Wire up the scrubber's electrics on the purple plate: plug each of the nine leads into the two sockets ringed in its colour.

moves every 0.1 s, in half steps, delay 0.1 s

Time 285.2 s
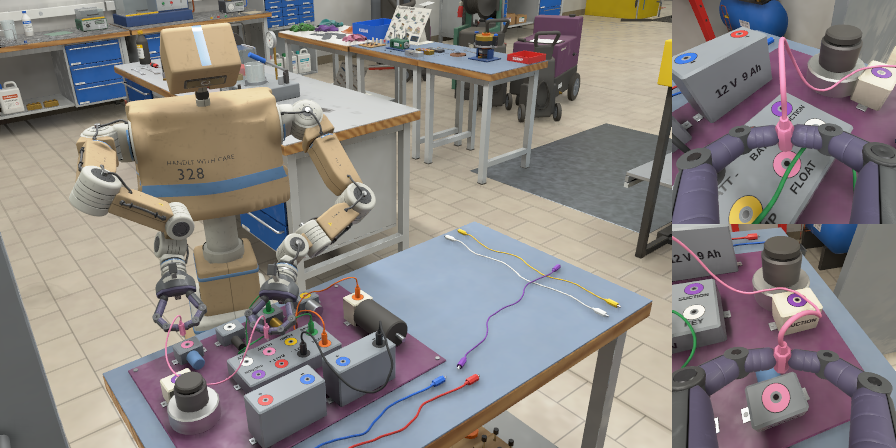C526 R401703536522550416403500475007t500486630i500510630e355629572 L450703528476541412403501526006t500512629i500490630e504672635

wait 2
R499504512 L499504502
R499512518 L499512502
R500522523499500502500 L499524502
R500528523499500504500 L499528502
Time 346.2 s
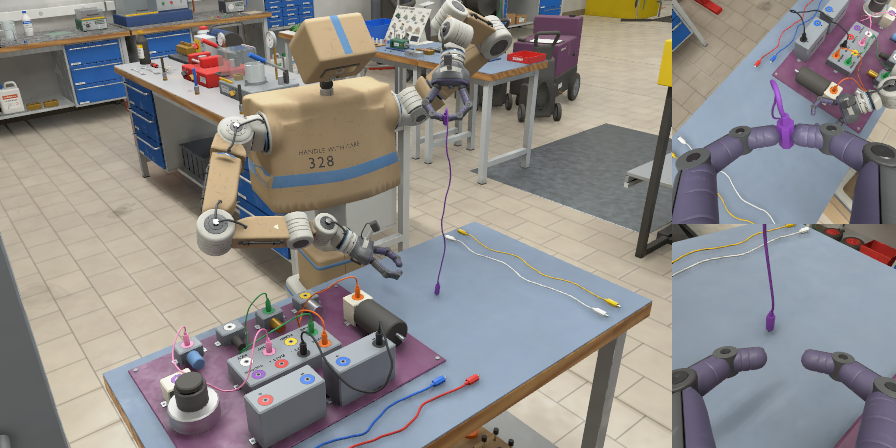C526 R533704593586550492491500400026t500478630i500521631e417664581 L560610608481576438404500529007t500514630i500490630e605575692

hold
R512508503502498501500e518496497
R530522505504494501500
R551536504505490504500
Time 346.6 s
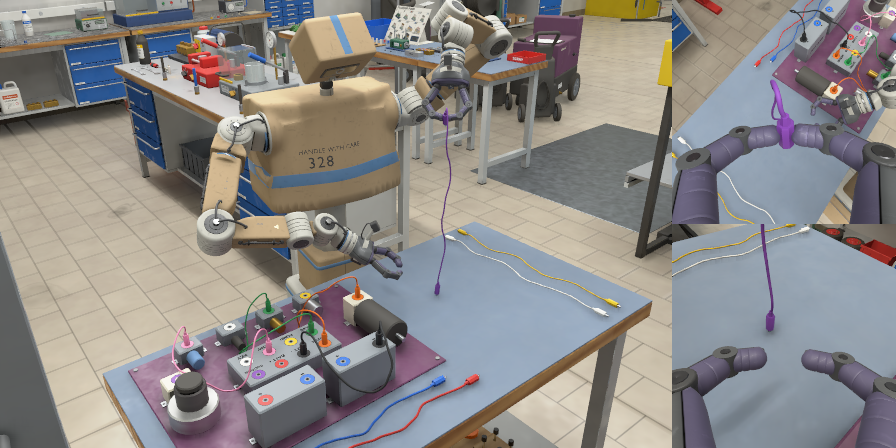C526 R533705594586551493491500400026t500478630i500521631e418664581 L560610608481576438404500529007t500514630i500490630e605575692

R563546506509486505500
R571548508511484505500
R569546508510484507500
R562540508 L497496503
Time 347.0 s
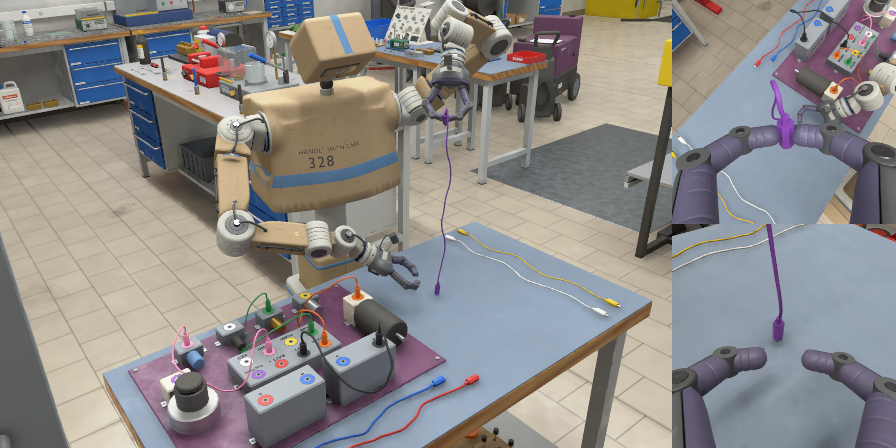C526 R546714595585553504500506400026t500478630i500521631e431666583 L560610608482576438404500529007t500514630i500490630e605575692

R550534506
R533524508500500500500e539520524
R520512504
R508504502
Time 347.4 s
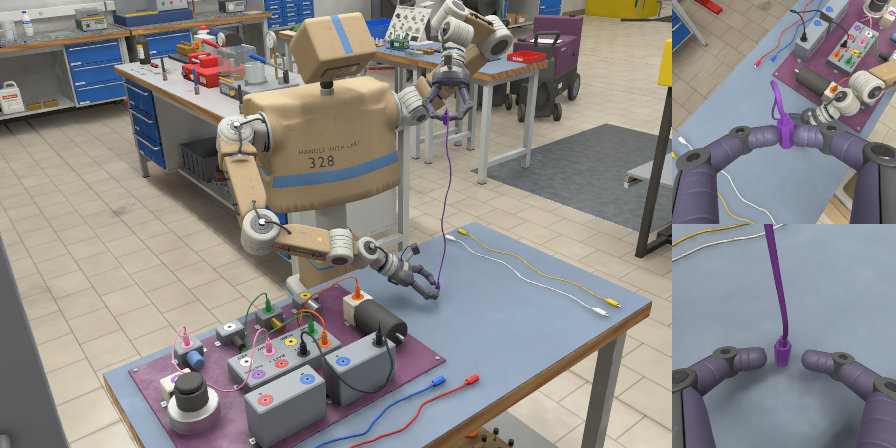C526 R557721596583555509505509401026t500478630i500521631e444668587 L561610609481576438404500529007t500514630i500490630e605575692

hold
hold
hold
Rt500504500i500495500
hold
